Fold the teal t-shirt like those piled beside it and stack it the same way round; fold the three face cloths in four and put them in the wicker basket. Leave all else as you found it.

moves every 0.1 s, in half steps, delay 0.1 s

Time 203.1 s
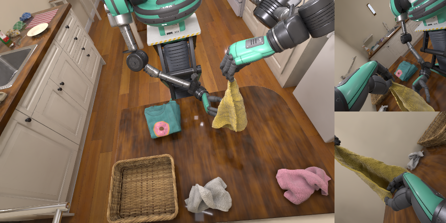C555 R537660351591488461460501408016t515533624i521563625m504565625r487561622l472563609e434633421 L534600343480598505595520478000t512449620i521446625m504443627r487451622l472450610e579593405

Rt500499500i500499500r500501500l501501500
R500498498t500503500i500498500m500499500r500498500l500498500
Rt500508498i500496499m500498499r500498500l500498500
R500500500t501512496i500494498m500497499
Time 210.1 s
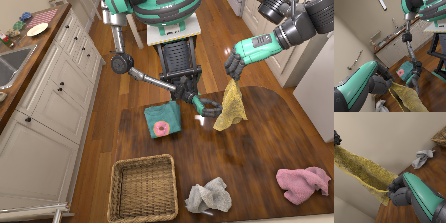C555 R530659352599505488488497401000t513550620i520557626m503554624r487550622l473552609e417629414 L537600346476597508597525496000t512449620i521446625m504443627r487451622l472450610e585593410

R478488500497476517500 L509500506507484505500
R476488503497476517500 L512500508509484504500
R476488503496476519500 L512500508509482504500e521500523
R476484503496476519500 L512500508509482502500
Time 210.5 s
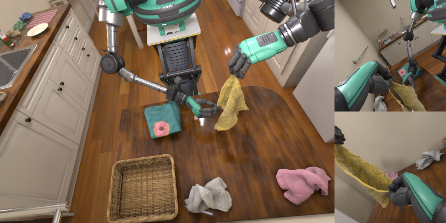C555 R525657353598517505506495400000t513550620i520558626m503554624r487550622l473552609e407622408 L539600347472595510596527509000t512449620i521446625m504443627r487451622l472450610e588595414

R476484503496478519500 L512500508509480504500
R476484503494480520500 L514502508509480504500
R478482504494484520500 L514502508509480504500
R481478506494486520500e478510525 L512502510509480504500e513510526
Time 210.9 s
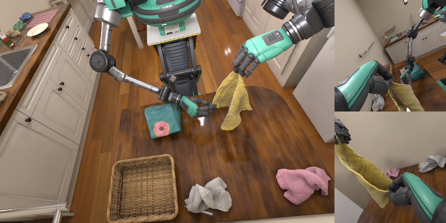C555 R520655354593531518522493403000t513550620i520558626m503554624r487550622l473552609e400614403 L541600349468594512593529524000t512449620i521446625m504443627r487451622l472450610e593595420

R479476508492488520500e486544556 L514502510509478504500e514512528
R474480505492492520500e490540553 L514502510509478504500
R475480507492494520500e488520533 L514504510509478504500
R478476504492496520500t506524486 L514502510509478504500
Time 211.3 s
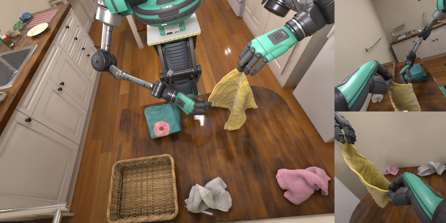C555 R515651355586545523530491405000t513550620i520558626m503555624r487550622l473552609e396620411 L544601350463592513587529541000t512449620i521446625m504443627r487451622l472450610e596597426

R480476504492496522500 L514504510511478504500
R483476505492496522500 L514506510511478504500
R483474505492496520500 L514506510511478504500
R481474506492498520500 L514506510511478504500
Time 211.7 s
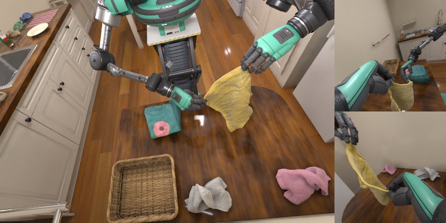C555 R511647356577560522534491406000t513551620i520558626m503555625r487550622l473552609e394619413 L547602352458590513578528556000t512449620i521446625m504443627r487451622l472450610e600596433

R483474505492498522500 L514508510509478504500
R485474507492498522500 L514510511509478504500
R487474505492498522500 L516510511511478504500
R487474505492500522500 L516510509511478504500
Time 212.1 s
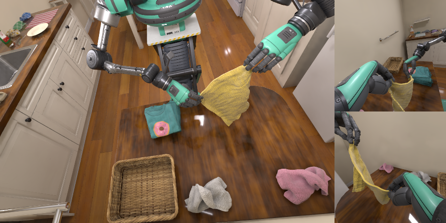C555 R507642357567572519537491408000t513551620i520558626m503555625r487550622l473552609e391617412 L550604355453587512567526570000t512449620i521446625m504443627r487451622l472450610e603595441

R489474506492500522500 L514510510509478504500
R491474506492502522500 L514510510509476504500
R493474507494502522500 L514512511511478504500m500514493
R493474507494504522500 L514512511511478504500
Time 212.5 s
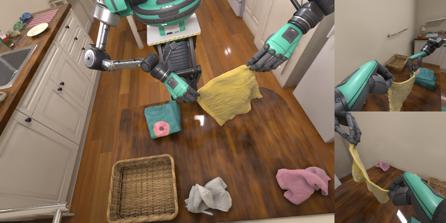C555 R504637358554583514537491408000t513551620i520558626m503555625r487550622l473552609e391614409 L552606356448585510553522582000t512449620i521446625m504443627r487451622l472450610e606591449

R493476505494504522500 L514514510509478504500
R495476505494506520500 L514516510509480504500r500501500
R497478507496506519500 L514516510509480504500e508472531
R499478506496508519500 L512514510509480504500e506478529
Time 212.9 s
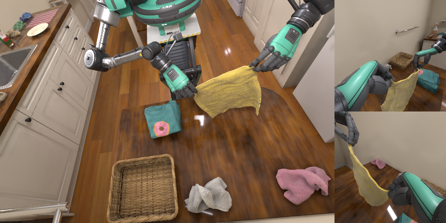C555 R502632359542590508535492407000t513551620i520558626m503555625r487550622l473552609e394612405 L555609358444583508539518590000t511449620i520446625m502443627r487451622l472450610e609586456

R499478504496510521500 L512516510509480504500
R501480506498510519500 L512518508509480502500m503514493
R503482506498510519500 L514516508509482502500
R503484504498512519500i499476489 L512516508509482502500
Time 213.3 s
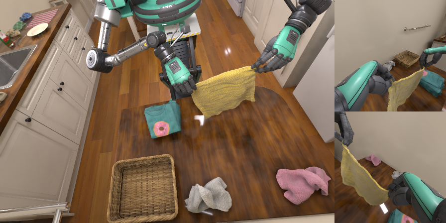C555 R502628360529596504530495405000t513551620i520558626m503555625r487550622l473552609e399610400 L558612360441581505525513596000t512449620i521446625m503443627r487452622l472450610e609584462

R503484504498512519500 L510516508507484503500
R505486505499512516500e533476469 L510516508507484503500
R505486503499514515500e533472469 L509516506507484503500
R504486501501514514500 L509518506507486503500
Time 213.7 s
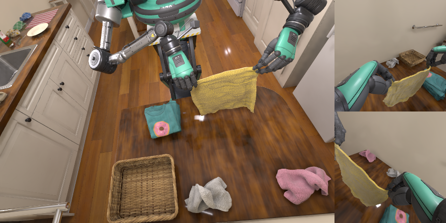C555 R502625360517599500521497402000t515552620i524557626m504551623r487550622l473552609e406607394 L560616362439579502513508599000t511448619i521447625m504442627r487452622l472450610e608589467

R505488503501512514500 L507516507507488503500
R507490503501512514500 L507514507507488503500
R505490503500514512500 L507514507504488501500
R505492503502512512500 L507512505504488501500
